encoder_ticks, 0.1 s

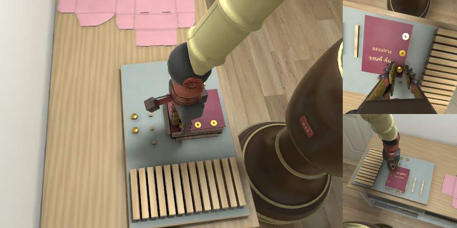R joints 11 22 39 93 0 26 165, 541 -102 859, 0 0 -100, -5 100 0, 23. Torso joints 279. Base. Camera 670 167 1555, -14 -40 -91, -95 30 1
2178,2293,2494,3107,2051,2346,3929,23,279,0,0,2048

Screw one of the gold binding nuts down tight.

2179,2292,2494,3107,2053,2347,3622,23,279,0,0,2048
